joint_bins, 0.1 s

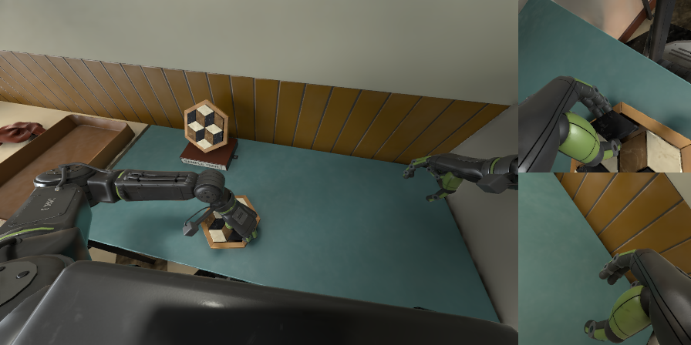R joints 105 97 -106 117 88 -54 1, 396 -402 215, -1 0 -100, 94 35 -1, 61, tips 15 9 124, 24 84 126, 7 85 125, -10 40 66, -21 39 59. L joints 56 47 -88 128 73 -63 -35, 254 93 55, 6 16 -99, 37 91 17, 35, tips 15 -21 124, 24 -70 126, 6 -71 125, -10 -42 56, -22 -41 51. Torso joints 466. Base. Head 7 54. Camera 94 7 625, 58 7 -81, 12 -99 0

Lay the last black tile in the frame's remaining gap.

128 128 128 128 128 128 128 161 128 128 128 128 128 128 128 128 128 128 128 128 128 128 128 127 127 128 125 130 128 127 52 128 128 128 128 128 128 128 128 128 128 128 128 128 128 128 128 128 128 128 128 128
